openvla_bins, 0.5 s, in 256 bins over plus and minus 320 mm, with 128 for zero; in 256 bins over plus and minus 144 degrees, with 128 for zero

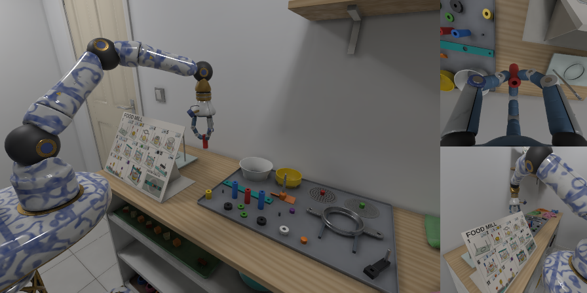R -61 -43 879, 1 93 38, -53 -32 79, 15, tips 0 -15 145, 14 8 146, -14 8 145. Base. Camera 504, 0 -92 -38

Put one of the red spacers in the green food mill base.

98 96 161 128 114 122 1 128 128 128 128 128 128 128 128 128 128 128 128
